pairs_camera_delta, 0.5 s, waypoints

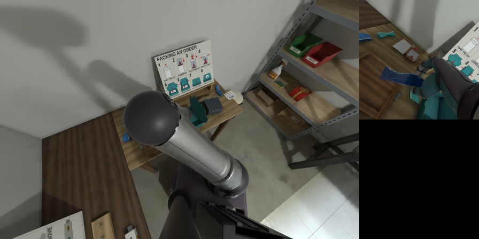R -76 -3 780, -8 46 88, -58 -75 33, 32, tips 15 17 124, 24 65 125, 6 65 125, -10 42 56, -22 42 51. Base. Camera 1631, 0 -48 -88

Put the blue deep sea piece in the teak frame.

position x=-32 y=+19 z=-20 rotation rx=-0.6 ry=-20.0 rz=-37.3 grip=-14 thumb thumb_x=+2 thumb_y=+20 thumb_z=-4 index index_x=-2 index_y=-10 index_z=-3 middle middle_x=-1 middle_y=-9 middle_z=-3 ring ring_x=+0 ring_y=-1 ring_z=+0 little little_x=+1 little_y=-1 little_z=+1
